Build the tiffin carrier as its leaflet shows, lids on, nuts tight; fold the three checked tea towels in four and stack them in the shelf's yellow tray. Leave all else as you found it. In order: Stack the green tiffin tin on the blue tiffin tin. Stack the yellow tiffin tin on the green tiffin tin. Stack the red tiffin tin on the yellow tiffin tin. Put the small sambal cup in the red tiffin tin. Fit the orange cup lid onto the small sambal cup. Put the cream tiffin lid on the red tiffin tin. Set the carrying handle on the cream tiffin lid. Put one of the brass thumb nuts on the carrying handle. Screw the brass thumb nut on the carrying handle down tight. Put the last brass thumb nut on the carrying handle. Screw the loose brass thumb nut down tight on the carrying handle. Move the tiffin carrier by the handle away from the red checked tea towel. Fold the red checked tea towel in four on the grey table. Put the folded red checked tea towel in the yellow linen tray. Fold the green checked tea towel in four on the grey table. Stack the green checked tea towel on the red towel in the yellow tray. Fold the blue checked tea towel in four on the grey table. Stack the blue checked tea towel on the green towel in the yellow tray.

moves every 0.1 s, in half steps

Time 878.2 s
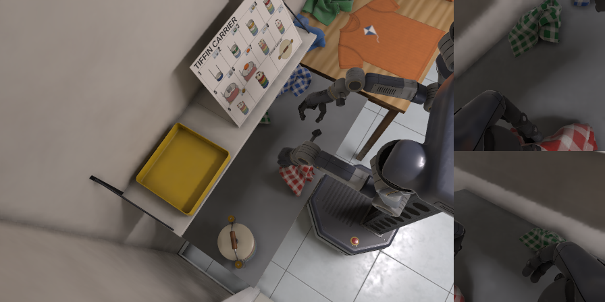C569 R542823400485590459406500534042t515518624i524575625m506575625r490540566l479539559e650789396 L522840358523596485580472446000t514464625i524452625m509449625r490457556l478458551e595788307

R500524510504498497500 L475528519500500500500
R498524511504498499500t500501500i500499500 L475528517498500498500
R498522509504500499500 L475528517
R497524507504500499500 L475528517
R495524505 L477528519500500500500
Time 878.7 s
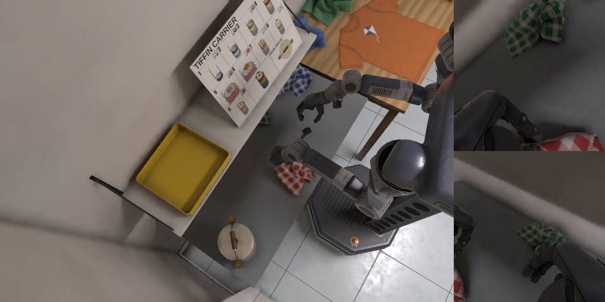C569 R541829402487592462405500533040t515519624i524574625m506575625r490540566l479539559e648789396 L515848363524596483579471446000t514464625i524452625m509449625r490457556l478458551e582790306

R493522504502500500500 L475528519
R493522504504500499500 L475528517500500498500
R492522502504500499500 L475528517
R492522500 L475526517
R492522500502500500500 L477524517
